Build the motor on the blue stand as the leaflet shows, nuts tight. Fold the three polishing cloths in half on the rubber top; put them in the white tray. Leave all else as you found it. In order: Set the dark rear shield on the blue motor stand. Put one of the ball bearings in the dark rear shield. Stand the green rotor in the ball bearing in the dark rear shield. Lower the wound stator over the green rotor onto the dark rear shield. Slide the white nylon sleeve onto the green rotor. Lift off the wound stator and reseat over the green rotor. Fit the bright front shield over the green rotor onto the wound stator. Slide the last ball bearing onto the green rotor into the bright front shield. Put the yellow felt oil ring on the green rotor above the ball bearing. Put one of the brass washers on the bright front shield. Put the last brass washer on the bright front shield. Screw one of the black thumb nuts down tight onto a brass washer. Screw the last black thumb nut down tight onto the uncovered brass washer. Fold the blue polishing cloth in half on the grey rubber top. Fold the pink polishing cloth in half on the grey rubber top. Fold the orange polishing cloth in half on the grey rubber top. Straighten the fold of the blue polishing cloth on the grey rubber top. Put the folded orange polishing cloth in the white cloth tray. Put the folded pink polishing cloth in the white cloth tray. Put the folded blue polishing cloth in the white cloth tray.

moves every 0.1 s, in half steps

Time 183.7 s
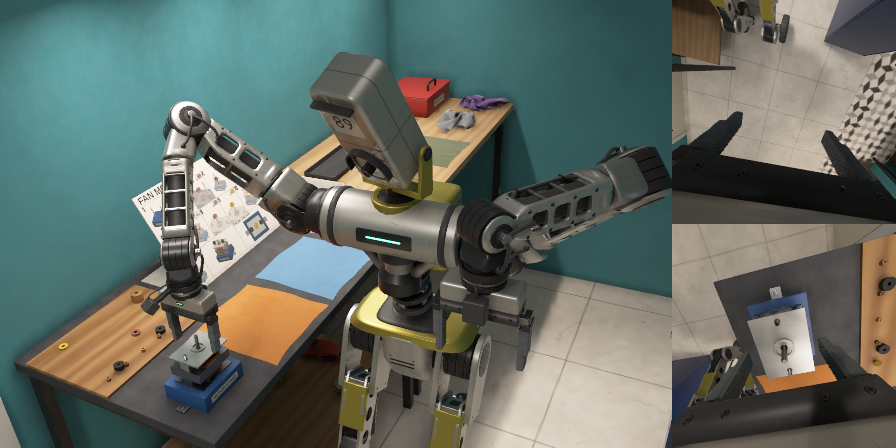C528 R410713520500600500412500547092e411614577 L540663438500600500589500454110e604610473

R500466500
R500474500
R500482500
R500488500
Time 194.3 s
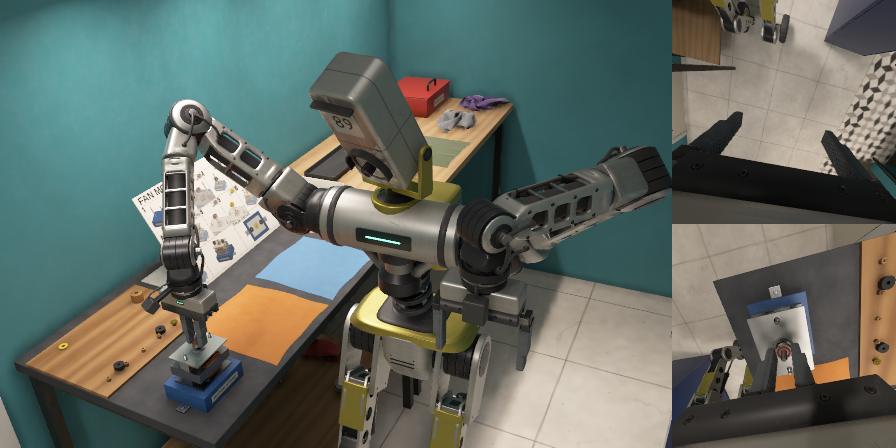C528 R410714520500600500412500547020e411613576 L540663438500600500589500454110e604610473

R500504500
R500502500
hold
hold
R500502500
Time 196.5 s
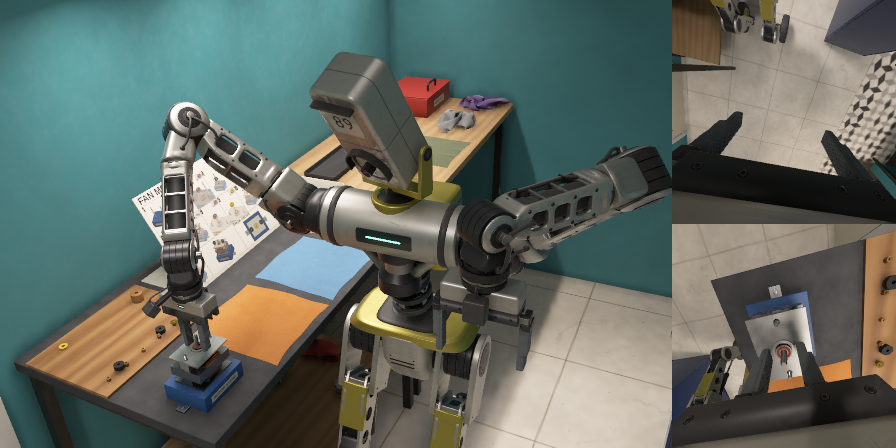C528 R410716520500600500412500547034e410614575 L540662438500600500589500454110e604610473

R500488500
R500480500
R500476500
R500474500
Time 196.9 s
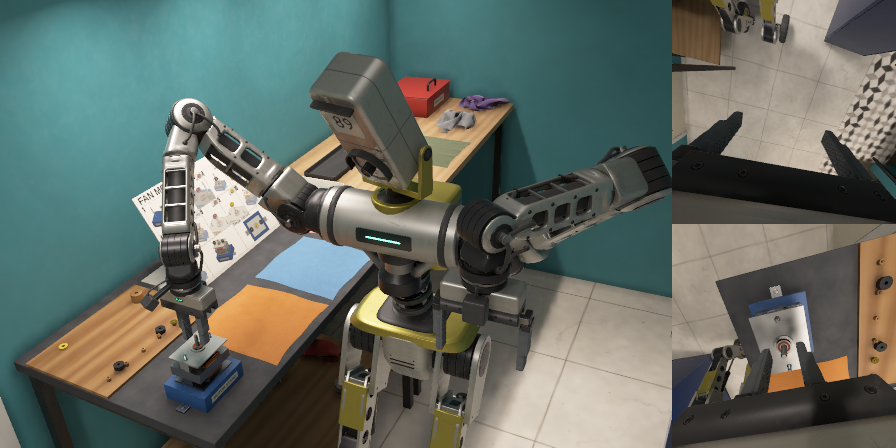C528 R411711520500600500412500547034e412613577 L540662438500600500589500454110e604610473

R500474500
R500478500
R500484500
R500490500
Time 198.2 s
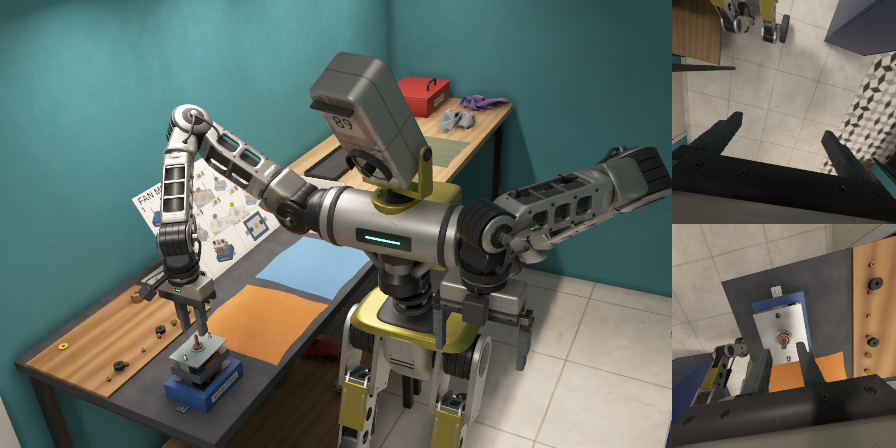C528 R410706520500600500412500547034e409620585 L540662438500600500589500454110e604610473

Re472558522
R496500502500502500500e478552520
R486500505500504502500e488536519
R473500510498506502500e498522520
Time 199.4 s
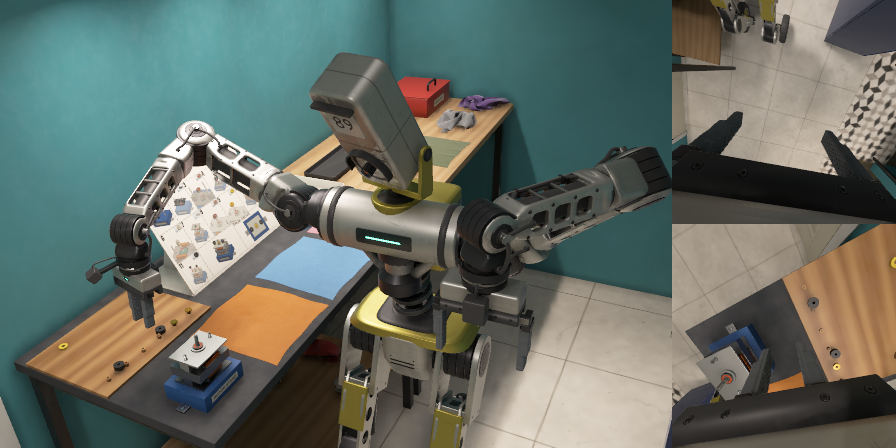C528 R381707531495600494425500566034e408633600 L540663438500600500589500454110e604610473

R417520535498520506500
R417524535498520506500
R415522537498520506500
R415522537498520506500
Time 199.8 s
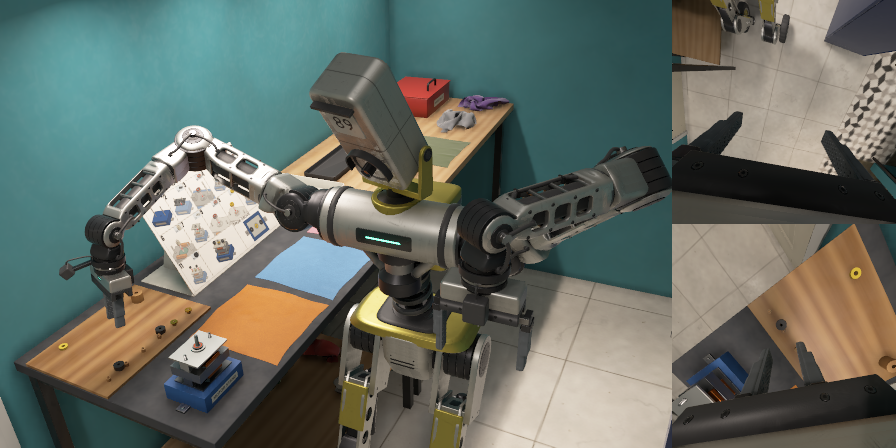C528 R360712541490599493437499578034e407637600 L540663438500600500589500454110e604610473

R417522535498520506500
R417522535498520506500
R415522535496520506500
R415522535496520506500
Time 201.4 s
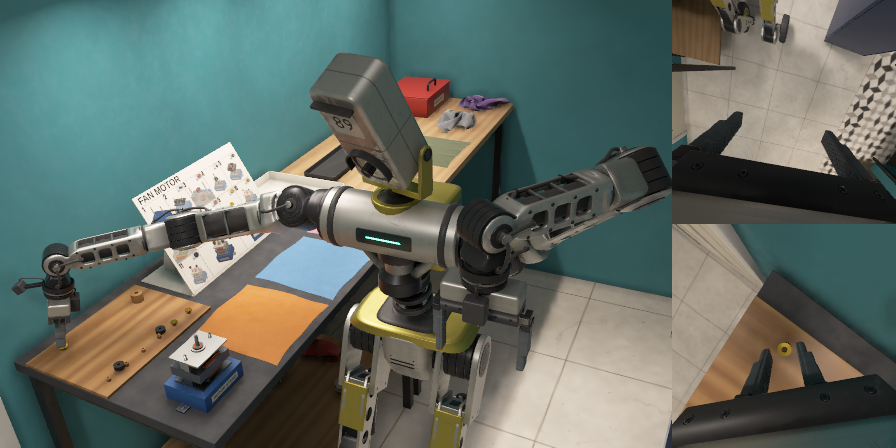C528 R318737557481598492465500594034e397679581 L540663438500600500589500454110e604610473

hold
hold
hold
R500504500
R498510500
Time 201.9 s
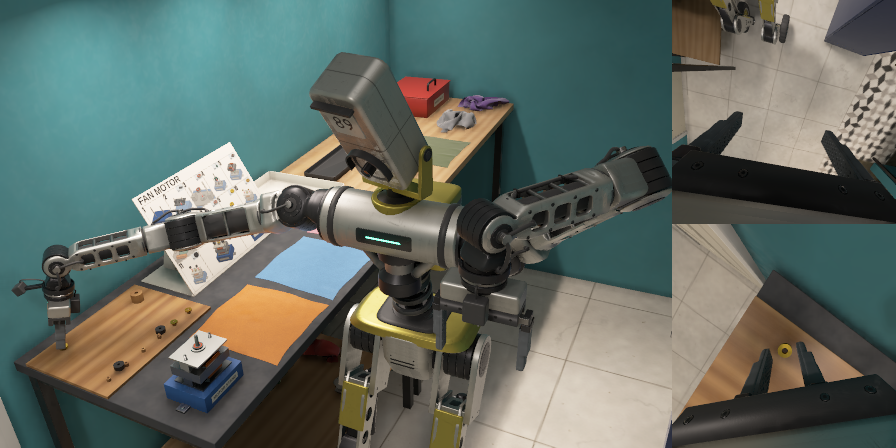C528 R317738557481598493465500594034e397679581 L540663438500600500589500454110e604610473

R498514500
R498514498
R500510498
R500506500
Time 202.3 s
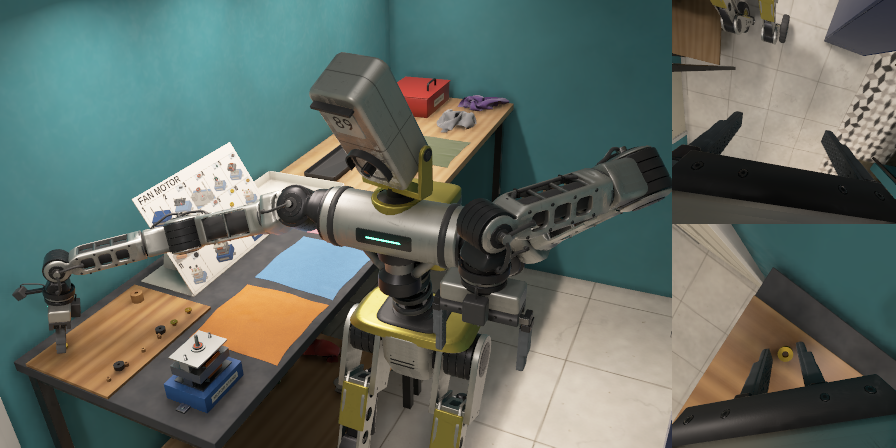C528 R317740557481598492465500594034e397681579 L540663438500600500589500454110e604610473

hold
hold
hold
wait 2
R500500500500500500495
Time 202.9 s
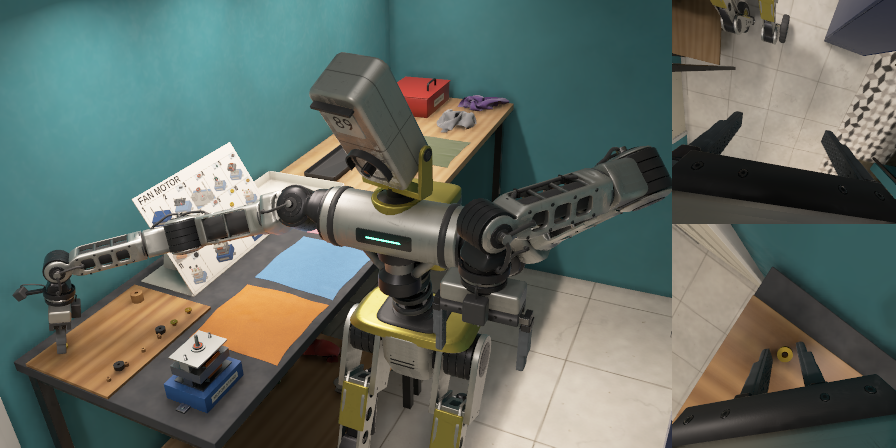C528 R317741557481598492465500594033e397681579 L540663438500600500589500454110e604610473

hold
R500500500500500500495
hold
R500500500500500500495
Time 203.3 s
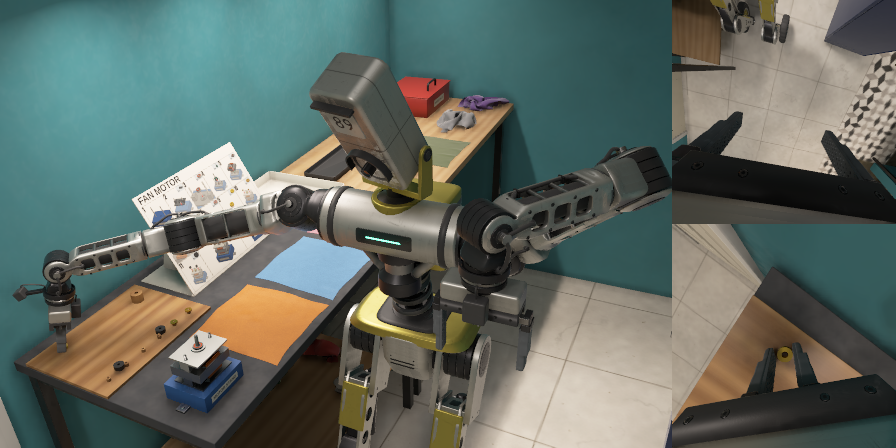C528 R317741557481598492465500594020e397681579 L540663438500600500589500454110e604610473

hold
R500500500500500500495
hold
hold
R500500500500500500495
R500500500500500500495
R500500500500500500504
hold
R500500500500500500508
hold
hold
R500500500500500500508
hold
hold
R500500500500500500508
hold
hold
R500500500500500500509
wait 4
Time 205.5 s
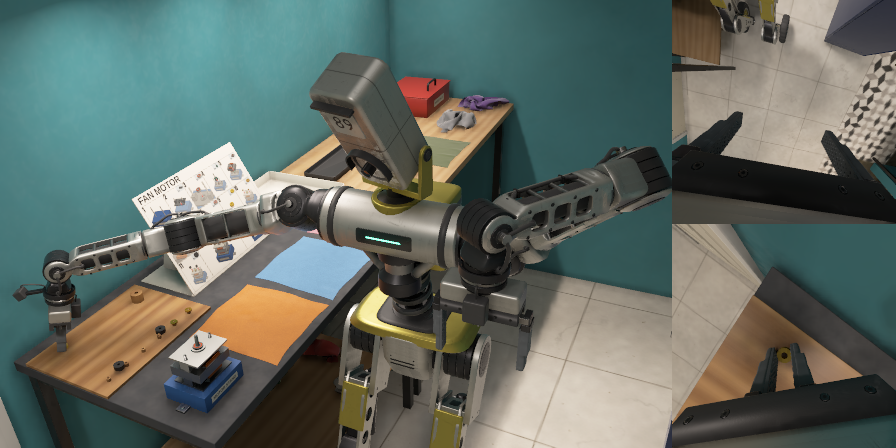C528 R317741557481598492465500594019e397681579 L540663438500600500589500454110e604610473

R500494500
R502486500
R504478500
R504470500
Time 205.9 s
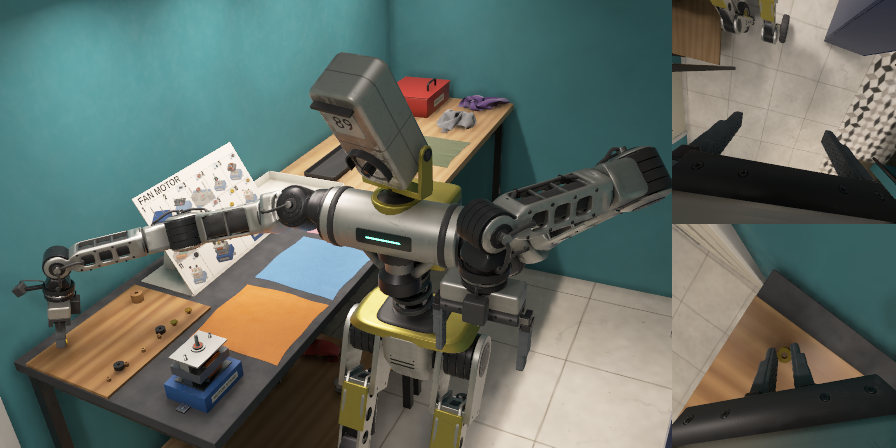C528 R318737557481598493465500594019e397680581 L540663438500600500589500454110e604610473

R506462500
R508456499
R514450497500498500500
R525446494500496500500
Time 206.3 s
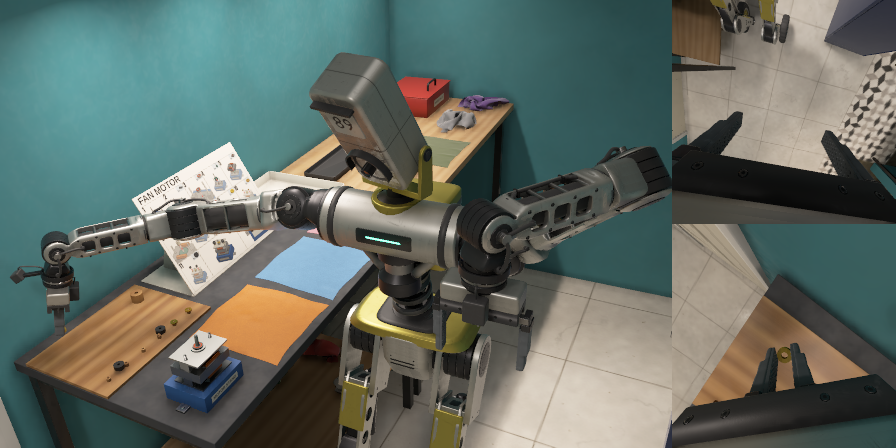C528 R320727557480598493464500593019e398675586 L540663438500600500589500454110e604610473

R539450485500490500500e512434555
R556458474500484500500e512388555
R571468466500482498500e519360536
R577476466498482498500
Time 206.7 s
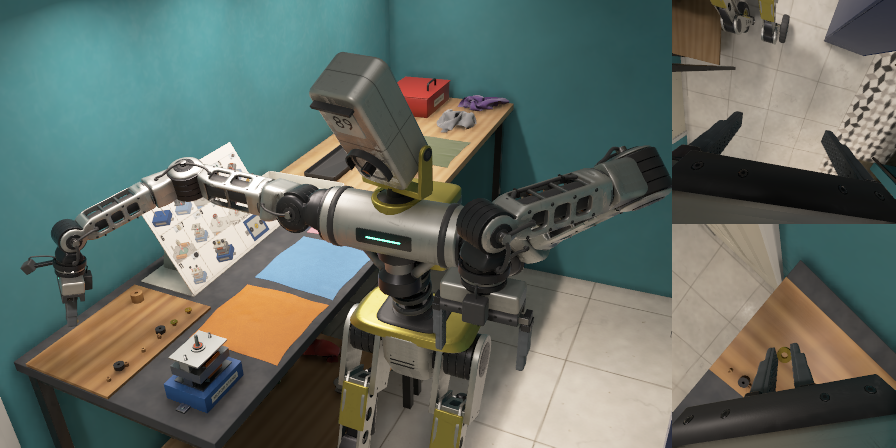C528 R333718551481598491454499589019e401653596 L540663438500600500589500454110e604610473

R577478468498480498500
R577476468498480498500
R577474468498480498500
R577474468500482498500
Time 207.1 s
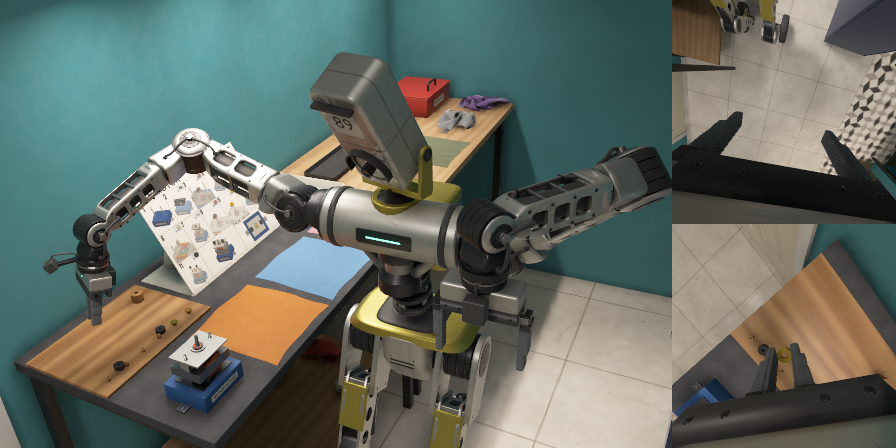C528 R350713544483598488441500581019e406637599 L540663438500600500589500454110e604610473

R575476468500482498500
R575476468500480500500
R575474466498480500500
R575474466498480498500
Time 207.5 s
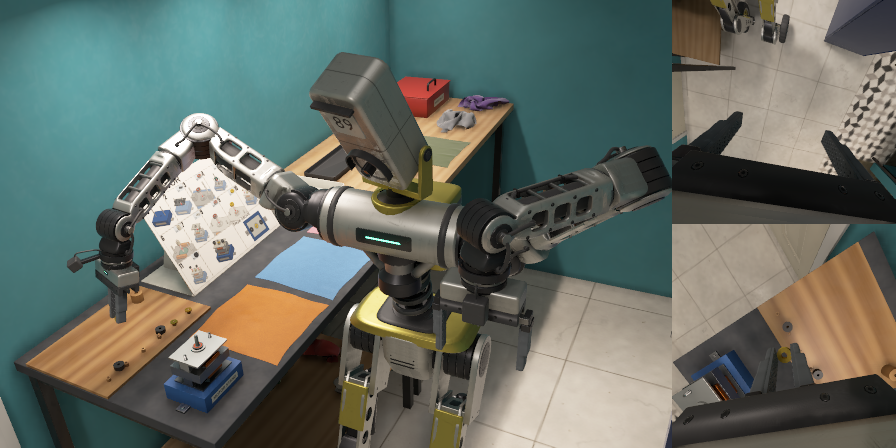C528 R366708537485598485430500572019e411629601 L540663438500600500589500454110e604610473

R575476466500480498500
R575478468500480500500
R577482468500480500500
R579486468500480498500
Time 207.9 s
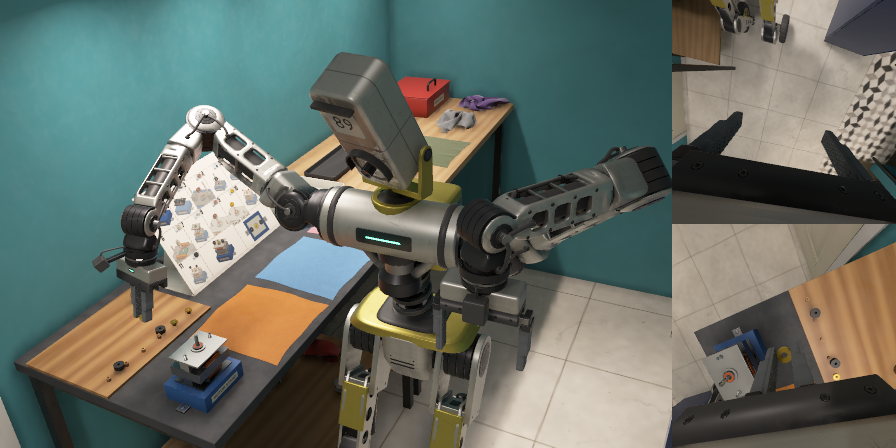C528 R383703530487598484420500560019e414625602 L540663438500600500589500454110e604610473

R575492470500482498500
R571496472500484498500
R566500475498484500500
R560502477498486500500
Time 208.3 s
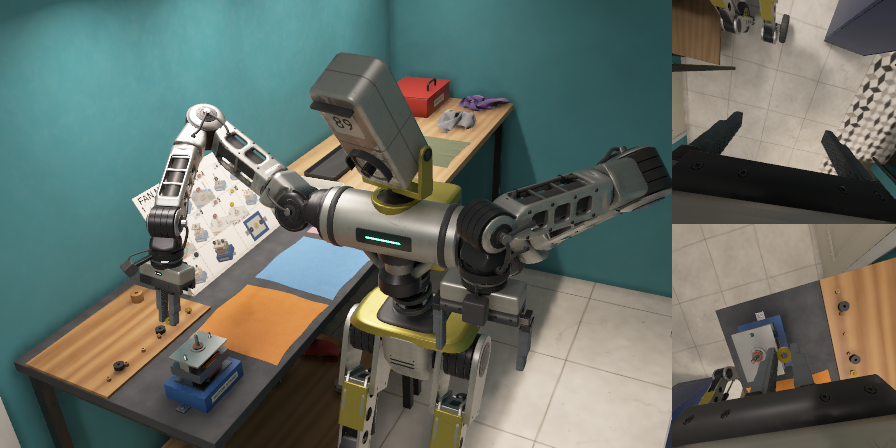C528 R398702524489598482413500550019e414624601 L540663438500600500589500454110e604610473

R554502480500488498500
R548504482500490498500
R539504485500490500500
R533506487500492500500
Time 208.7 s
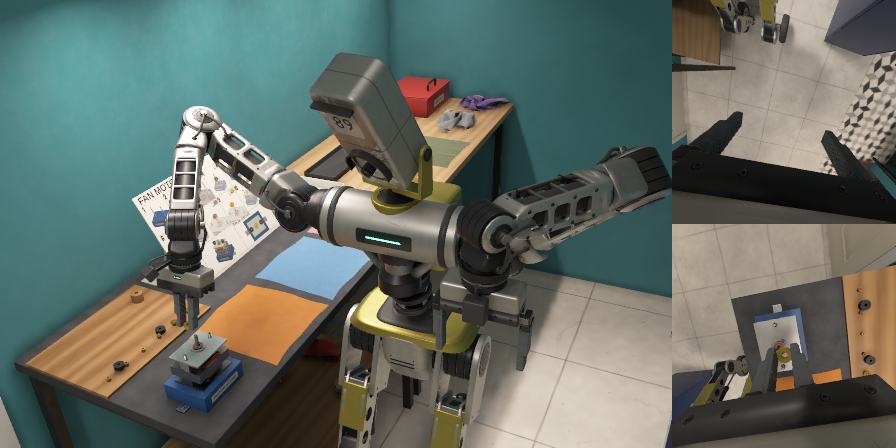C528 R408703520491598482410500543019e412624598 L540663438500600500589500454110e604610473

R521512492
R510516497498498498500
R504514498
R500510500
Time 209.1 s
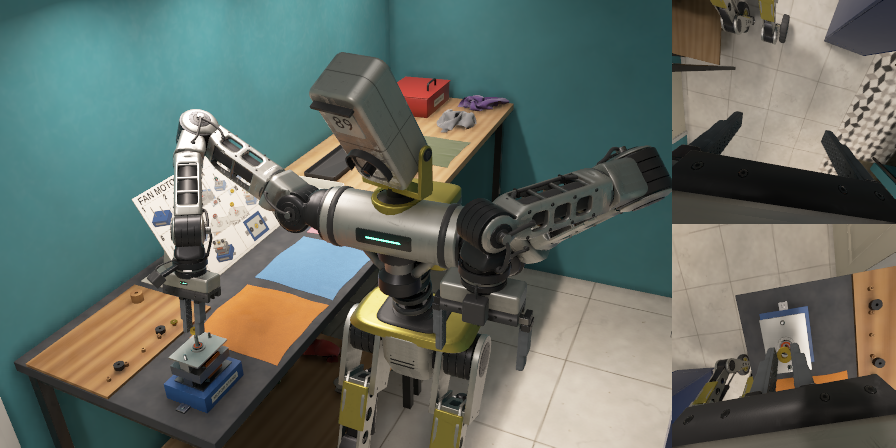C528 R410706519492598481409501541019e411625597 L540662438500600500589500454110e604610473

hold
hold
R500500500500500502500
hold
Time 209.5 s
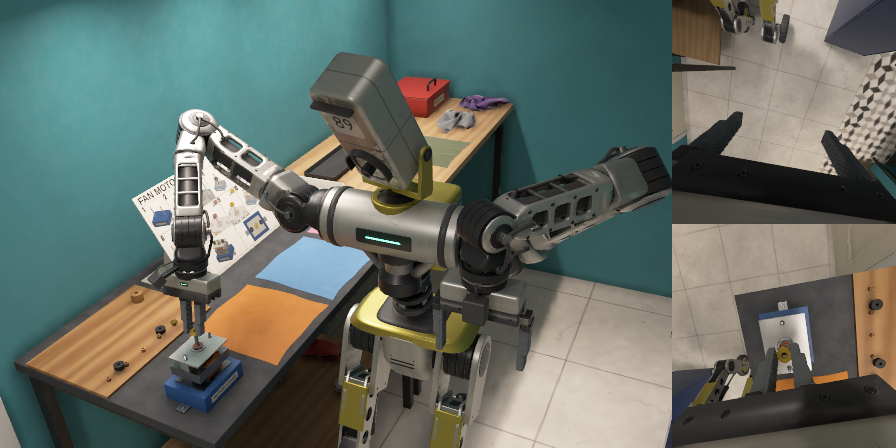C528 R410707519492598481409500542019e410625597 L540663438500600500589500454110e604610473

hold
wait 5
R498502498
hold
R500504500
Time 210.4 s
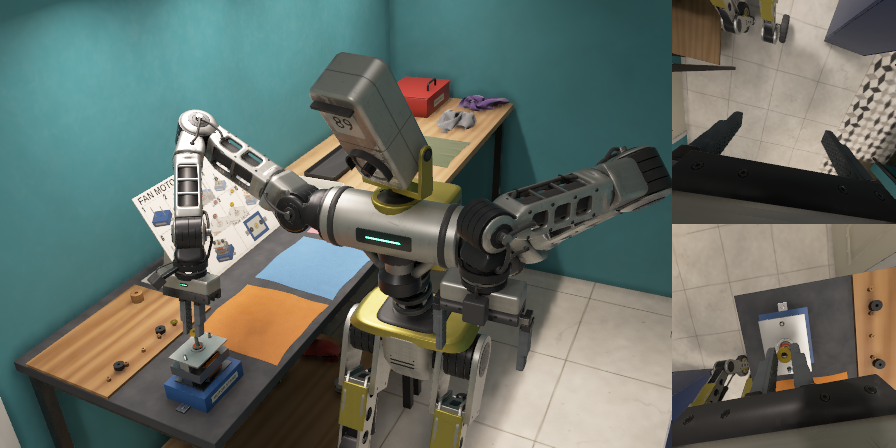C528 R410707519491598481409500541019e410625596 L540663438500600500589500454110e604610473

R500506500
R500506500
R500506500
R500506500
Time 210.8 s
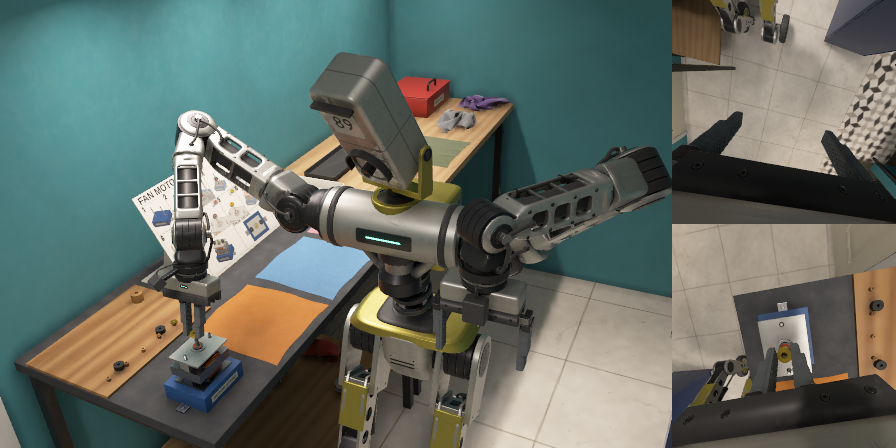C528 R410708519491598481409500541019e410626596 L540663438500600500589500454110e604610473

R500506500
R500506500
R500506500
R500504500
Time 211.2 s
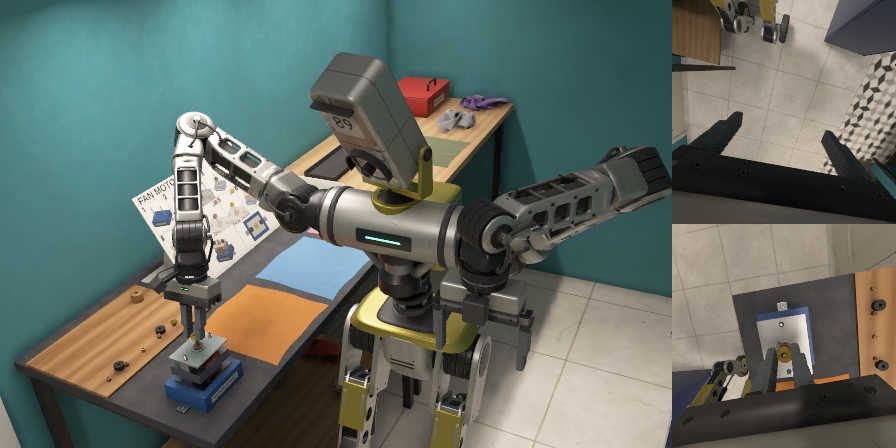C528 R410709519491598481409500541019e409626595 L540663438500600500589500454110e604610473

R500504500
hold
hold
hold
R500502500
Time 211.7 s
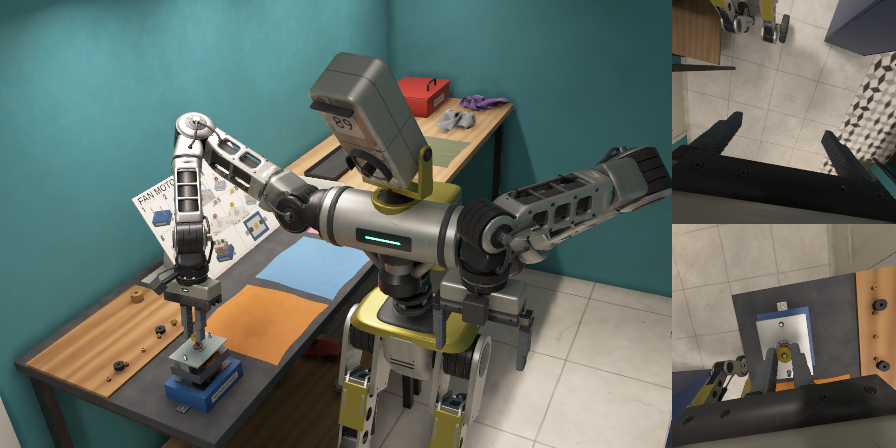C528 R410710519491598481409500541019e409627595 L540663438500600500589500454110e604610473

R500504500
R500508500
R500508500
R500508500
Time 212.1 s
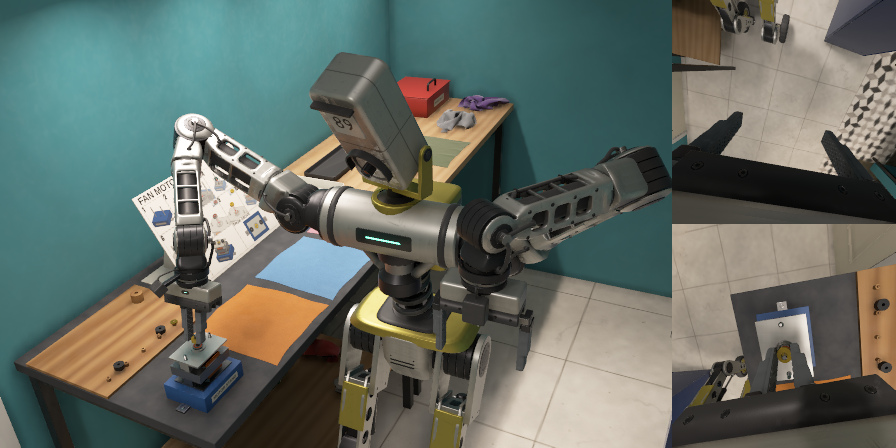C528 R410711519491598481409500541019e408627595 L540663438500600500589500454110e604610473

R500508500
R500508500
R500508500
R500508500
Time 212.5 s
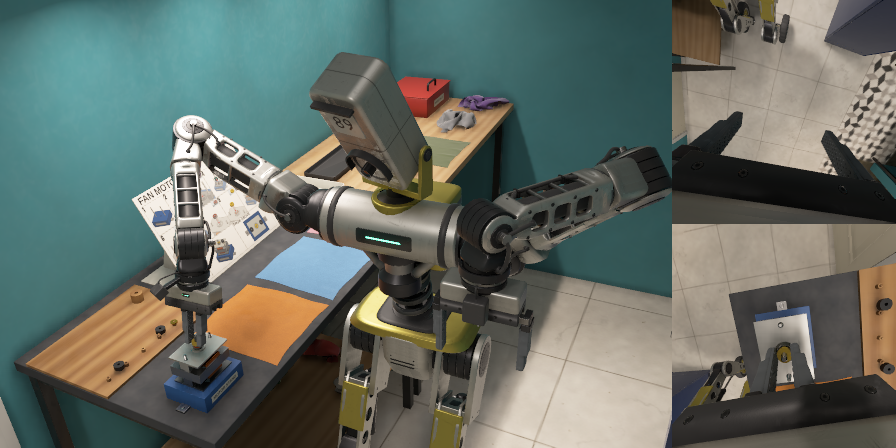C528 R410713519491598481409500541019e408628594 L540663438500600500589500454110e604610473

R500508500
R500508500
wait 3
R500500500
R500502500500500500512
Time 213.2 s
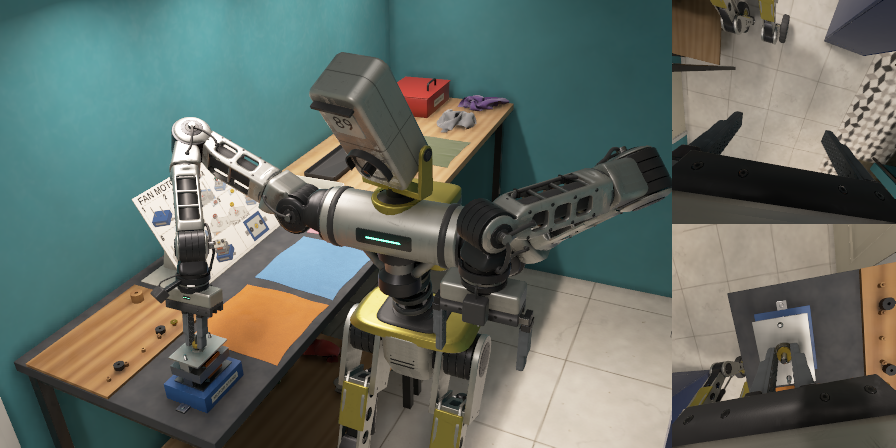C528 R410715519491598481409500541019e407629594 L540663438500600500589500454110e604610473

hold
hold
hold
hold
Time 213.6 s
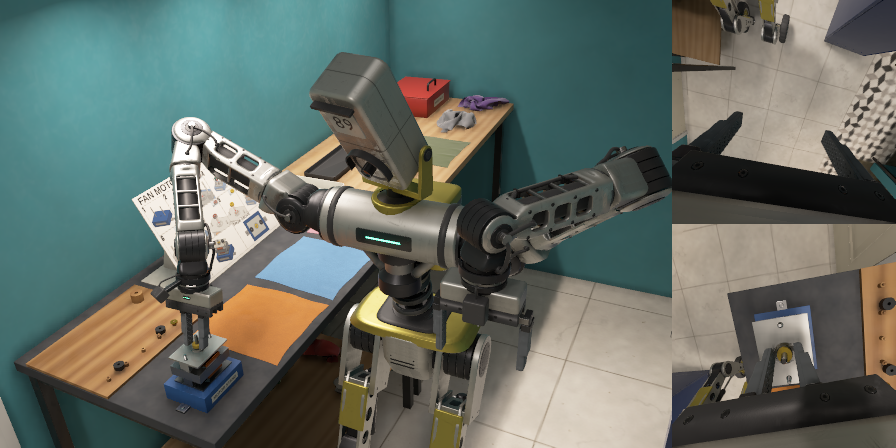C528 R410715519491598481409500542031e407629594 L540663438500600500589500454110e604610473

hold
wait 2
R500494500
R500488500
R500480500502500500500
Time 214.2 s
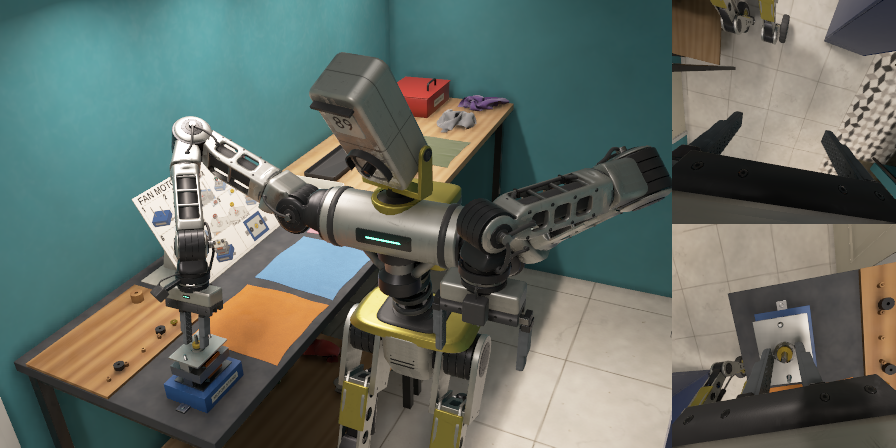C528 R410714519492598481409500542031e408628594 L540663438500600500589500454110e604610473

R500476502504500498500
R500480504508502497500
R499486508510504495500
R501488510513506493500
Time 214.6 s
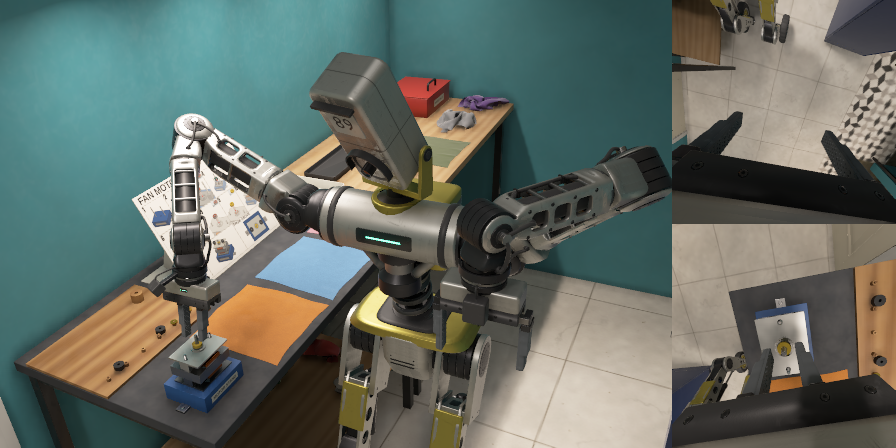C528 R410709520494599486410500543031e408627594 L540663438500600500589500454110e604610473

R501488508515506493500
R501488508513504493500
R501490508510504495500
R502492506508502497500
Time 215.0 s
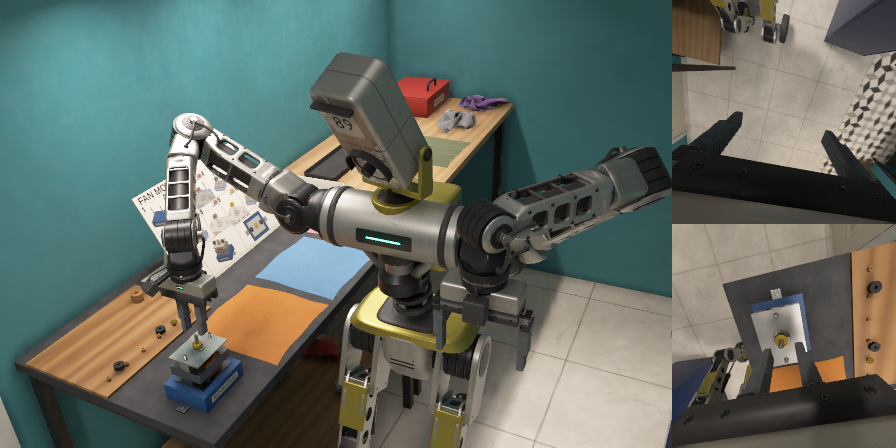C528 R410707522498600495411501546031e408625592 L540663438500600500589500454110e604610473

R500494504508502497500
R500496502
R500498502504502498500
hold
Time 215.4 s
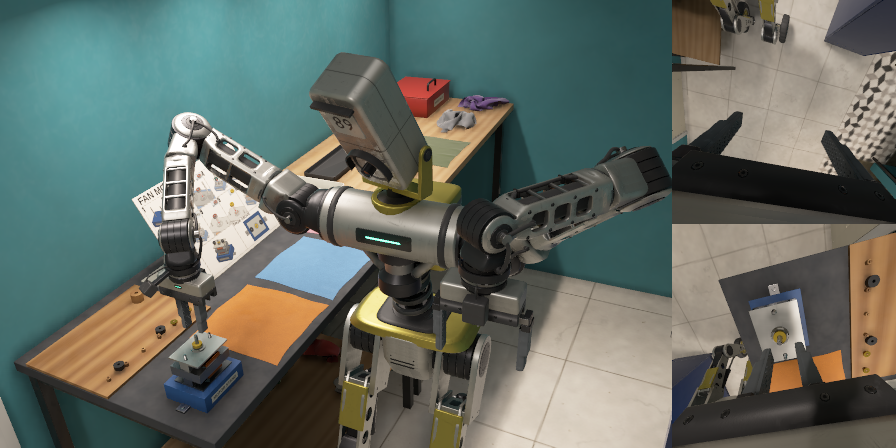C528 R410706523500600500412500547031e408625590 L540663438500600500589500454110e604610473

R500500500500500500500
hold
hold
R495500512e507496511
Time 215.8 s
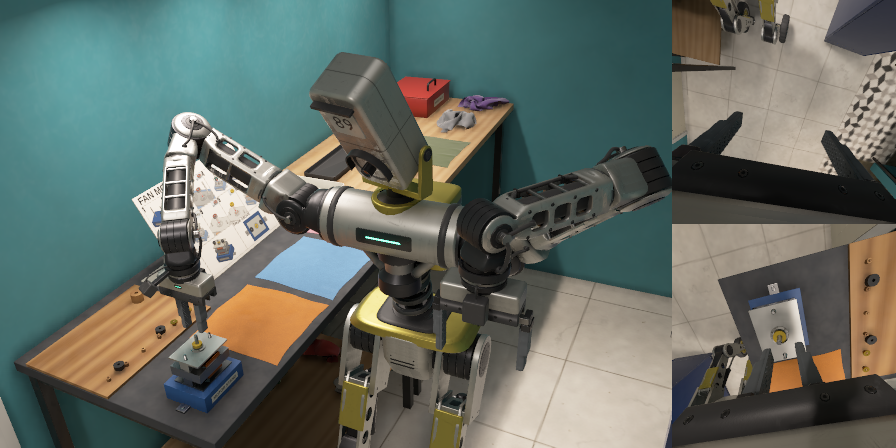C528 R410706523500600500412500547031e408625590 L540662438500600500589500454110e604610473

R490500525
R485500541
R478500552
R473500566
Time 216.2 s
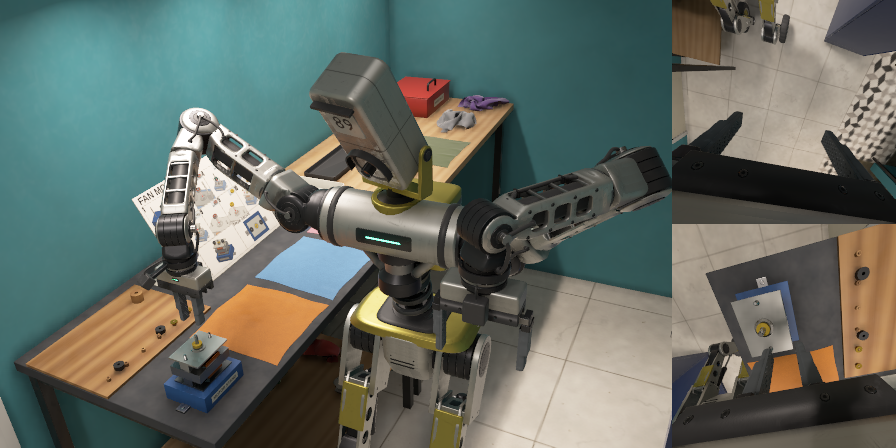C528 R407706531500600500412500547031e412624598 L540663438500600500589500454110e604610473

R470502578
R467508586
R467514588
R469522586
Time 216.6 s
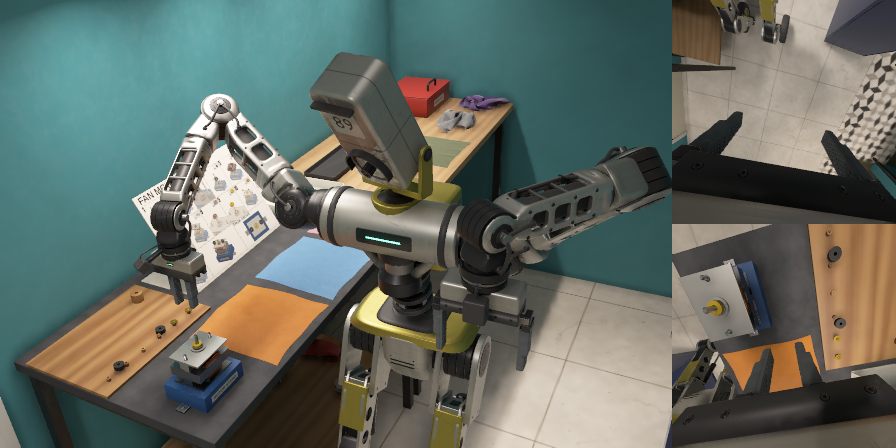C528 R400707549500600499412500547031e424620609 L540663438500600500589500454110e604610473

R471528586
R473532584
R473532584
R475532580
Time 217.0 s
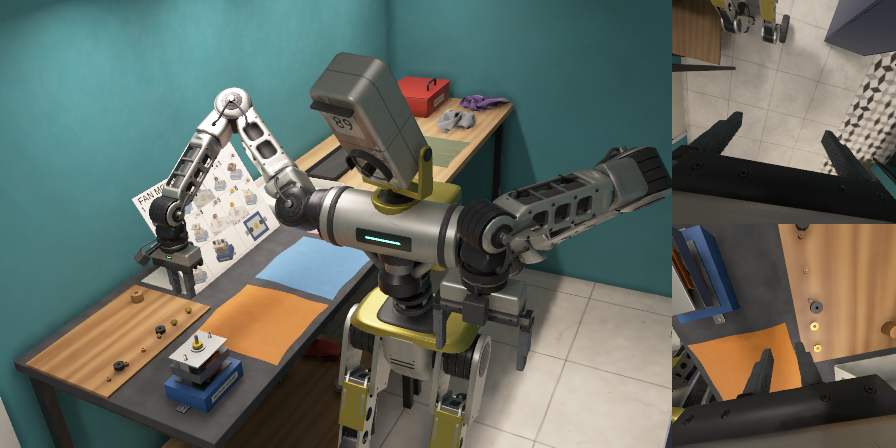C528 R394714567500600499412500547031e431620615 L540663438500600500589500454110e604610473

R476532576
R478534568
R481536559
R486542543
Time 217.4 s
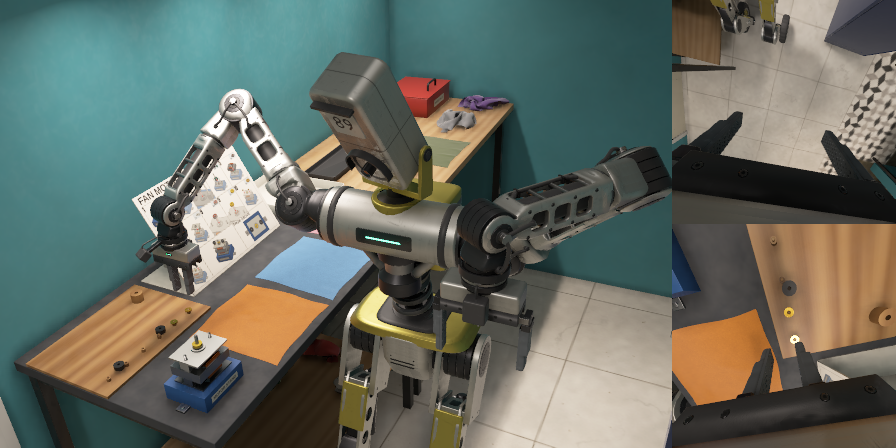C528 R389722582500600500412500547031e433622618 L540663438500600500589500454110e604610473

R489546531
R495548518
R498546506
R500540502
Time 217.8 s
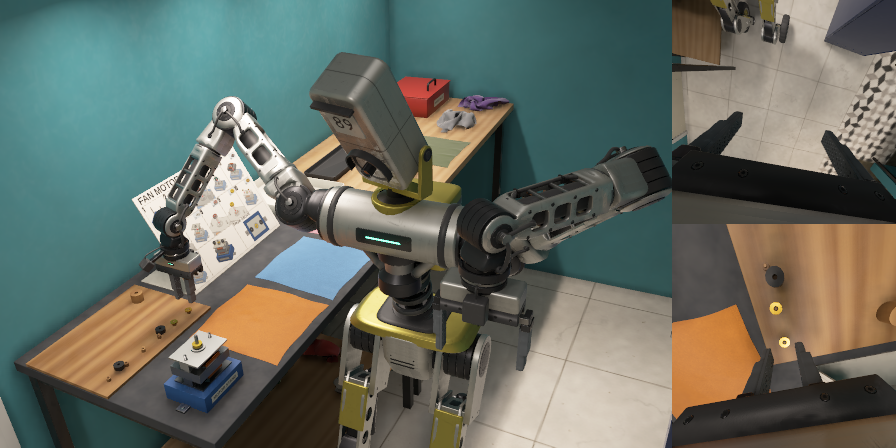C528 R388731586500600500412500547031e428626617 L540662438500600500589500454110e604610473

R500534500
R500526500
R500522500
R500514500
